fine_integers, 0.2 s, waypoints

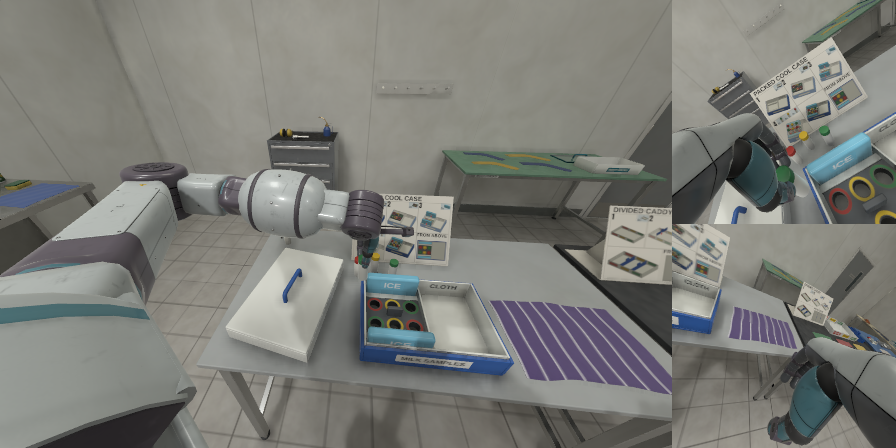R 460 -424 232, 1 0 -100, 100 0 1, 60, tips 22 18 153, 30 98 155, 6 98 155. L 604 307 237, 1 0 -100, -84 -55 -1, 24, tips 22 -34 153, 30 -79 154, 6 -80 154. Base. Head 39 34. Camera 150 56 699, 65 52 -56, 63 -78 0
46006,-42410,23196,22195,22219,97,6019,2173,1772,15345,2972,9844,15486,593,9818,15454,60365,30689,23665,-27554,14888,-155,2434,2155,-3450,15325,3019,-7871,15422,572,-7975,15440,0,0,0,6784,5892

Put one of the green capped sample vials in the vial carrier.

46018,-42393,23189,22196,22221,102,5963,2168,1793,15345,2970,9867,15488,588,9853,15448,57911,26039,22832,-27572,14900,-6,977,2247,-4464,15103,2985,-7261,15241,593,-7605,15321,-17,2,4,6784,5892
